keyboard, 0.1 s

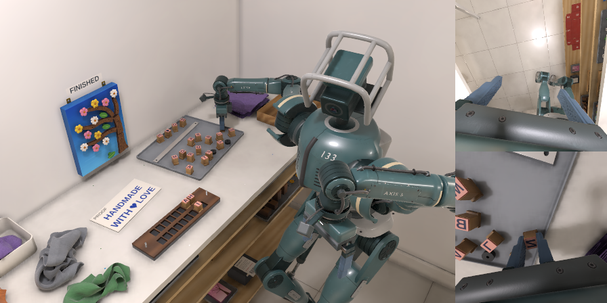R -41 1095 1709, 0 100 0, 0 0 100, 21. L 202 763 664, 0 100 0, -48 0 88, 110. Base. Camera 1927, -1 59 81, 100 1 0

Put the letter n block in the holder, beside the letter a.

R> r5 x8
